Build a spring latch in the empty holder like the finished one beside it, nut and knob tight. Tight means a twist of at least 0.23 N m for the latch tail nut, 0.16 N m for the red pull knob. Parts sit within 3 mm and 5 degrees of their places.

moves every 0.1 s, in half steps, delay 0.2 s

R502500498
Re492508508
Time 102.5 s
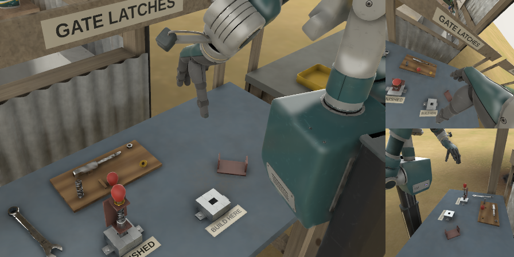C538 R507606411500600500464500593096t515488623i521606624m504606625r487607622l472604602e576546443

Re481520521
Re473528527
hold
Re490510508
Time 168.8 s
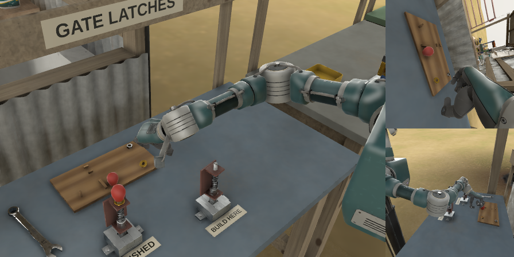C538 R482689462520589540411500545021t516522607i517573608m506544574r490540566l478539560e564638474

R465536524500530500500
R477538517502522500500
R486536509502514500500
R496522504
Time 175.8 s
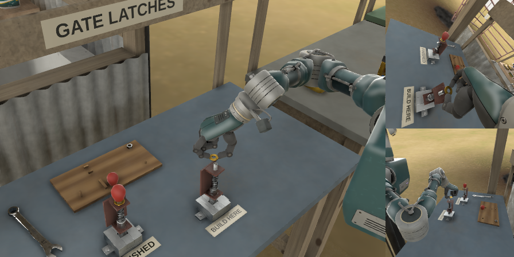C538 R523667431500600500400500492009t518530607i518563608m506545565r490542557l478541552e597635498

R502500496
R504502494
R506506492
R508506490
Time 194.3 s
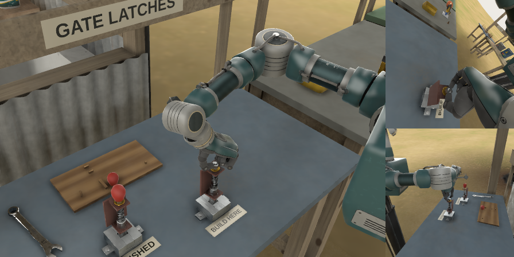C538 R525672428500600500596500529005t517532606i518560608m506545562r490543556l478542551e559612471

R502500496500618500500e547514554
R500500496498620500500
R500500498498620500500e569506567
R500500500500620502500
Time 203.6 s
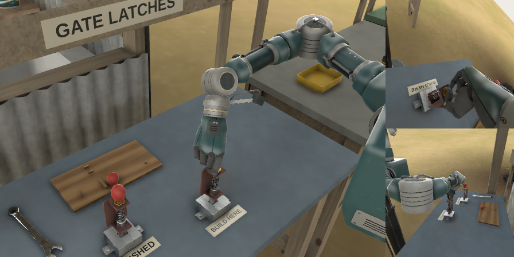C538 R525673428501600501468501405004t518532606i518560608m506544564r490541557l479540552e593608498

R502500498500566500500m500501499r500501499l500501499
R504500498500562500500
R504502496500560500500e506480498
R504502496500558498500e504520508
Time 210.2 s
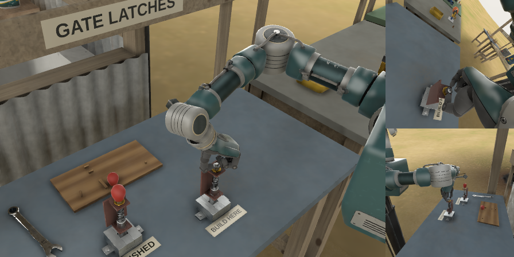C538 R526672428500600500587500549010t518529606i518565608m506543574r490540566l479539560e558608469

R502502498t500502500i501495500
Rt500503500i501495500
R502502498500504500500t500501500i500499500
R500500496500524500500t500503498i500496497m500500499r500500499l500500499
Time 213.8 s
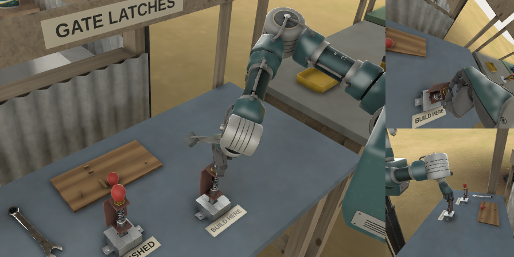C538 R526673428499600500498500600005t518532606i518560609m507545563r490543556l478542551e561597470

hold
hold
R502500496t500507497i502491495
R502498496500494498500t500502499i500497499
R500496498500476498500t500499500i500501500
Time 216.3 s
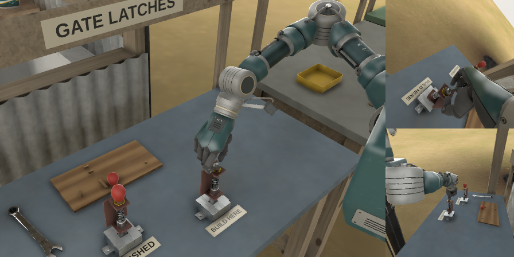C538 R525672429500600500459500409018t517524607i517569608m507544574r490540566l479539560e594606498

R502498494500380500500e414532454
R502500494500380500500
R504500494502380500500e413508436
R504502496502380500500e423494434
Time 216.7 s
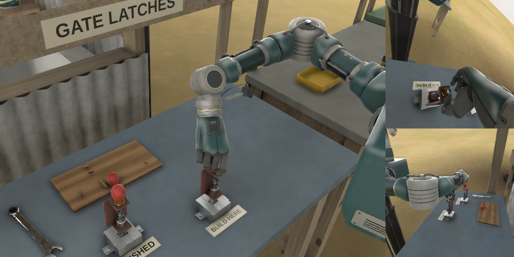C538 R525672428500600500538500407018t517524607i517569608m507544574r490540566l479539560e578613489

R504500498502380502500
R504500498504380502500e443490439
R504500500504380502500e451458438
R502502500504386502500
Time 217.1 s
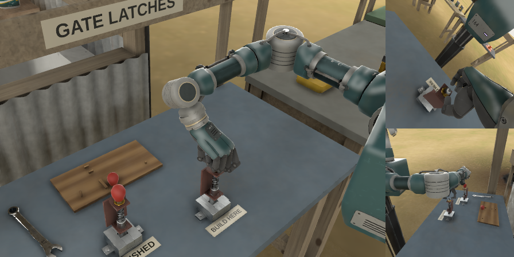C538 R525672427500600498595500470018t517524607i517569608m507544574r490540566l479539560e563612476

R502500500504410502500e478460463
R502500500504438500500e489456473
R502498500502468500500
hold
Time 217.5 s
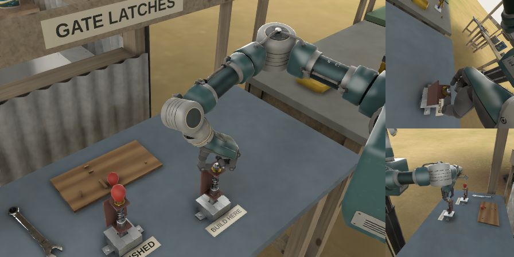C538 R526672427500600500591500542018t517524607i517569608m507544574r490540566l479539560e558603468

R500500500
hold
hold
Rt500501500i500499500
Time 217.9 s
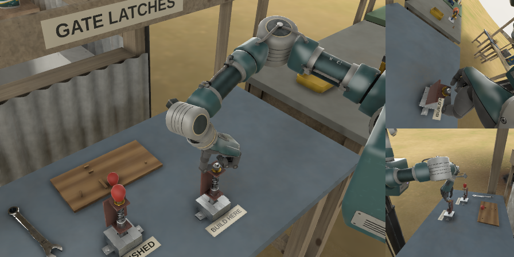C538 R526672428500600500587500550018t517524607i517569608m507544574r490540566l479539560e558602468

R502504496t501505500i501495500
R502508496
Ri501495500
R502502498t500502500i500495500
R502502498i500495500
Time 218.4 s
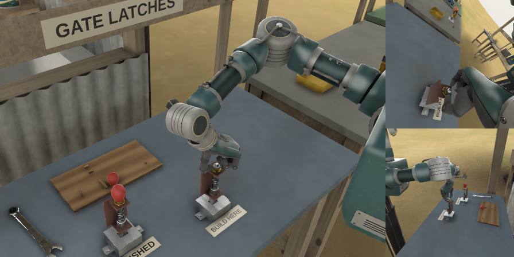C538 R526673427500600500587500550011t518528607i518565608m507544574r490540566l479539560e558602467

Rt500502500i501495500
Rt500503500i501495500
R500500498500504502500i500500499
R500500496500522500500t500503498i500496498r500500499l500500499
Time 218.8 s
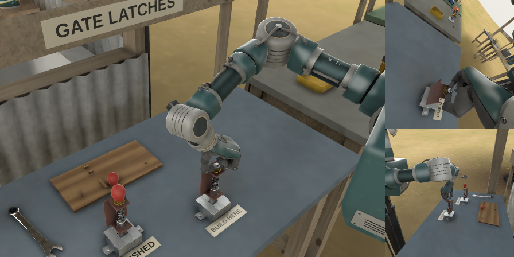C538 R526673427500600500587500550007t518530607i518560608m507544574r490540566l479539560e558603468

R500502496500546500500t501507496i501492495m500500497r500500497l500500497e504506508
R500500496500578500500t501510495i502489494
R498500496500604500500m500500497r500500497l501500497e526512537
R498500498500618500500t501510496i503488494m500500497r500500497l501501497
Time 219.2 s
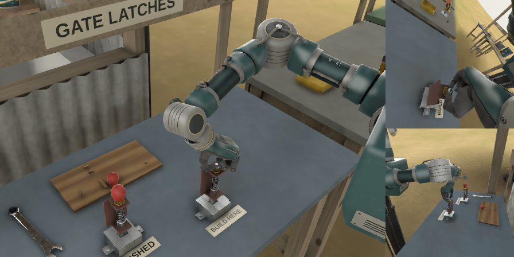C538 R526673427500600500596500528005t518532606i518560608m507544572r490540564l479539558e559604470

R498500498500620500500m500500497e549508558
R500500498498618500500m500500497r500500497l500500498
R500500500498618500500m500500497r500500497l500500498e575498569
R500500500498620500500
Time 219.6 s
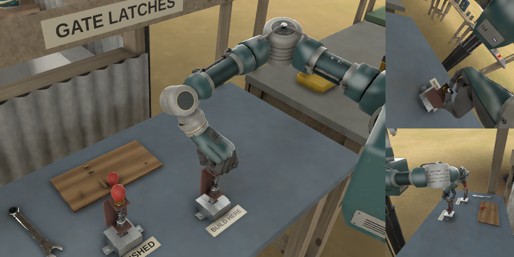C538 R525673427500600501584501446005t518532607i521560608m507544569r490540561l479540555e569606481

R498500500500620502500t501510494i499488493m500500497r500501498l500501498e587478558
R500500500500618502500
R500500500500616502500m500500497r499501498e576448530
R502500498498604502500e557428509
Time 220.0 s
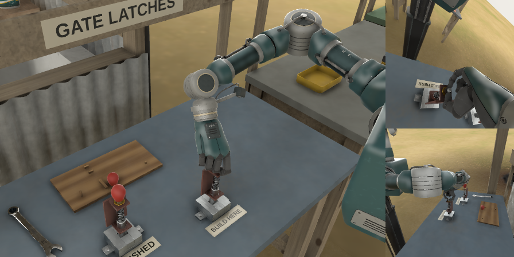C538 R525673428500600501511501401004t518532607i520560608m507544565r491540558l479540552e586602493

R502500498498590502500t501510495m500501498r499501499l500501499
R502500498500578502500e506384452
R502500496500552500500
R502500496500530500500r500502499
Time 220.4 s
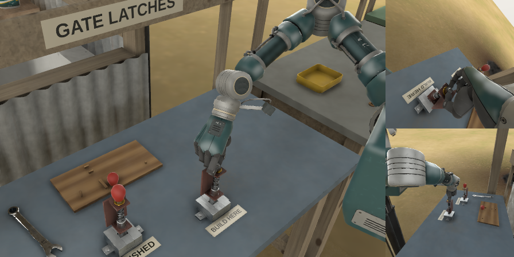C538 R525673428500600500442500419005t518532606i519560609m507545563r490541557l478541551e593582490

R502500498500520500500
R502500500502518500500e484446451
R502500500502518500500e484456457
R506502496500516498500e493484482
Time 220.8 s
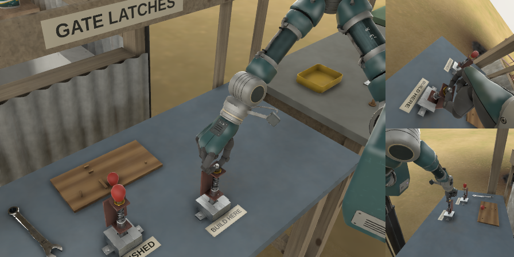C538 R525673428500600499424500435005t518532606i519560609m507545562r490543556l478542551e590568479

R506502494500516498500e509518522
R502502496500518500500e516544545
R500502500500520502500
R500500498502520500500
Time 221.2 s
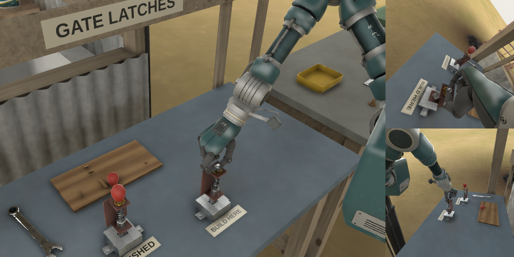C538 R525673428501600500417500444005t518532606i519560609m507545562r490543556l478542551e591570481

R500500498502520500500
R500502496500518500500
R502502498500524500500
R504502498500552500500
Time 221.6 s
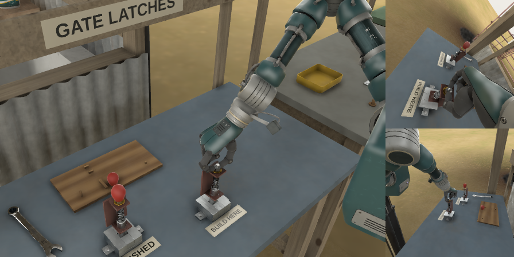C538 R525673428500600500410500457005t518532606i519560609m507545562r490543556l478542551e593577488

R504502498500582500500e475550511
R502502498500602500500
R502502496500612500500e418514456
R504502496502618498500
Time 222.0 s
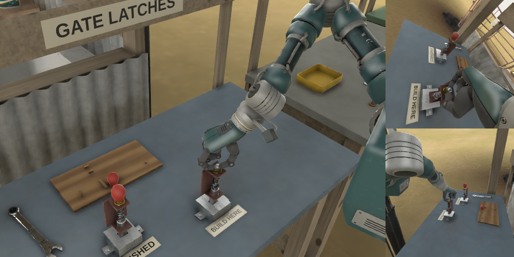C538 R525673429500600500400500500005t518532606i519560609m507545562r490543556l478542551e588586489

R504502496502620498500e404508426
R504502496502620498500
R506502496502620498500e427522433
R506502494500604498500e447510444
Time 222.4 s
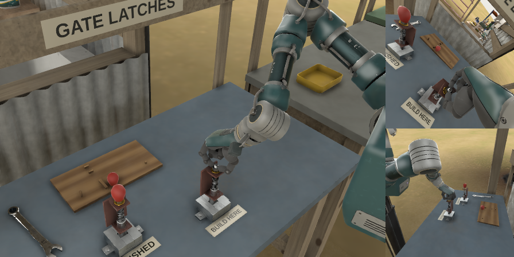C538 R526673428499600499435500576005t518532606i519560609m507545562r490543556l478542551e569588476

R504502494500576498500
R504502496502546498500
R502502496500520498500
hold
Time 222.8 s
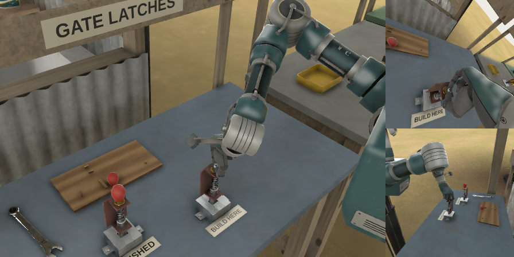C538 R526673428499600500496500600005t519532606i519560609m507545562r490543556l478542551e561590467

R502502498
Rt501509496
Rt500504498i500494497
R502498496t500499500i500499500
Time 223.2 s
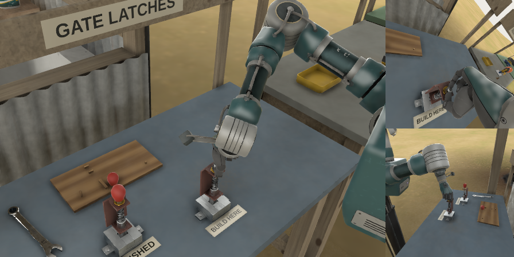C538 R526673428499600500501500600005t519532606i519560609m507545562r490543556l478542551e561591467

R502496498500484500500i500501500
R500496498500464500500t500498500i500502500e514482509
R500496500500434500500t500497500i500503499
R500494500502404500500t500496501i500503499
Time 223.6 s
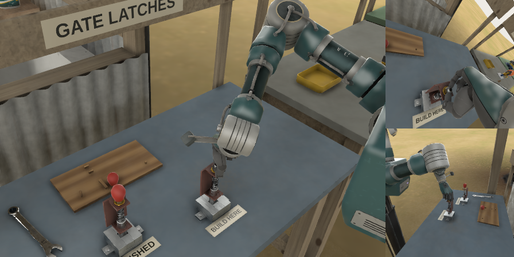C538 R526673428500600500488500599007t519531607i519561609m507545562r490543556l478542551e562589468

R498494500502386500500t499493501i499508499m500499505r500499502l500499501e565478561
R498498500500382500500t499495500m500499506r500498506l501498505e581482570
R498498500500382500500m500500506r500498504l500499504
R498498498500382500500t499500499i499501500m500500506r500497504l500499503e597500571
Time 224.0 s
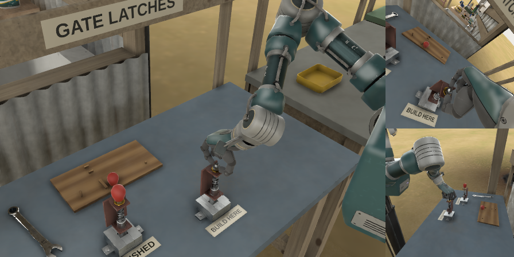C538 R526672429500600500422500563017t518524607i518568608m507544566r490542558l478540552e575585479

R498498496500388502500m500500505r500499505l501498503
R498498496498398502500m500499505e570486531
R498500496498410500500l501499502
R496498496498432500500r500500502l500500501
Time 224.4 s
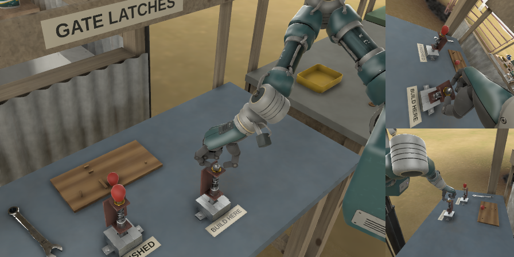C538 R526672429500600501401501486017t517524606i517569608m507544573r490540564l479538557e592583490

R496498496498456502500r500500501e501456476
R498498496500468502500l500501501e490452466
R500498498500470500500e491464470
R498498498500470500500l500501501
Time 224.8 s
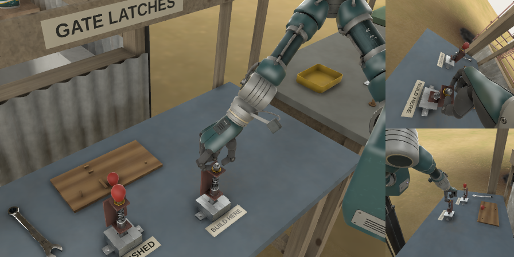C538 R525672428500600500414500449017t517524606i517569608m507543574r490540566l479538558e593574485

R498500498500468502500
R500500496500468500500
R502500498500458500500e517618563
R502500494502440500500e509642558
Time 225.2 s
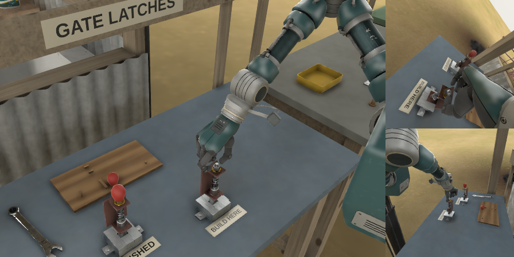C538 R524672428500600500428500431017t517524606i517569608m507543574r490540566l478539559e595581490

R502500496500426500500e496646538
R500500496500414500500e470626509
R500500494502398500500
R502500492502386502500
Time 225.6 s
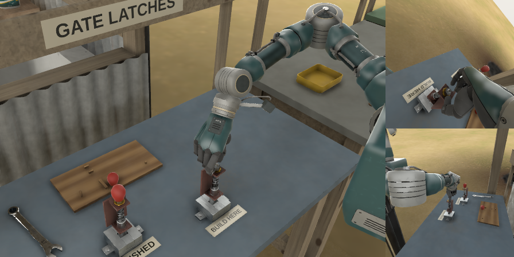C538 R525672428500600500471500404017t517524606i517569608m507543574r490540566l478539559e593609498

R502498492500380502500e414524450
R504498494500380500500e409512440
R504500496502380500500e415492434
R504502496504380500500e425482433
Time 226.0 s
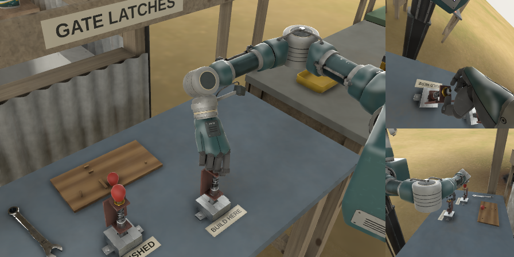C538 R525672427499600499553500415017t517524606i517569608m507543574r490540566l478539559e576616489

R504500496504380502500
R504498498504380502500e443466437
R504500500504380502500e455442440
R504498500504392502500e467434447
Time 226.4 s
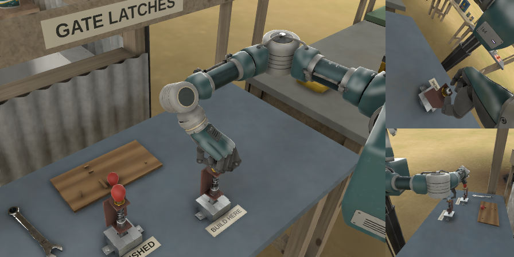C538 R526672427500600498599500487017t517524606i517569608m507543574r490540566l478539559e562613476

R504500500504418500500
R502500500504448500500
R500502500502476500500
hold
